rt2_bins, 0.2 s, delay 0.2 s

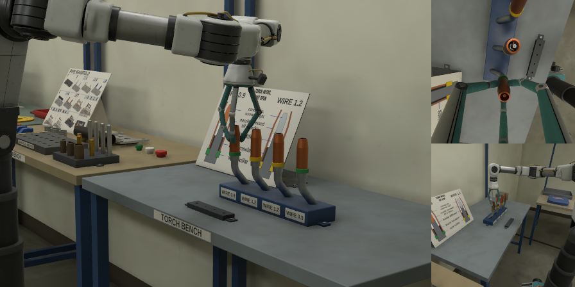R 587 -266 172, -3 4 -100, -87 50 5, 21, tips 0 -15 198, 14 9 199, -15 10 199. Base. Camera -818 -1569 482, 70 69 -17, 70 -71 1

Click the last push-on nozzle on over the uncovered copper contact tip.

0 129 127 129 128 128 130 242 128 111 134 156 142 142 102 144 142 128 128 128
